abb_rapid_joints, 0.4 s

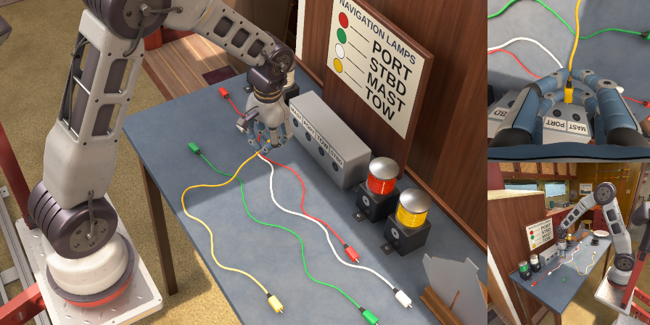R joints -9 20 118 1 42 -101, 746 76 93, 0 1 -100, -34 94 1, 0, tips 18 -6 148, 18 10 148, -18 12 146, -18 -13 145. Torso joints 391. Base. Camera 238 -765 1100, 32 60 -74, 87 -48 -2
MoveAbsJ [-9.2,19.7,118.3,0.8,41.6,-101.2], vmax, fine, tool0;
g_MoveTo 0.0;
Set_thumb [18.3,-5.8,147.6];
Set_index [18.4,10.1,147.8];
Set_middle [-18.4,11.6,146.2];
Set_ring [-18.4,-13.3,145.3];
Set_torso [391.3];
Set_base [0.0,0.0,0.0];

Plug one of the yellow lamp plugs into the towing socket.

MoveAbsJ [-3.3,27.2,111.0,-0.4,41.7,-87.3], vmax, fine, tool0;
Set_thumb [18.4,28.4,124.1];
Set_index [18.4,-36.8,112.0];
Set_middle [-18.4,-31.1,115.4];
Set_ring [-18.4,27.3,117.7];
Set_base [0.0,0.1,0.0];
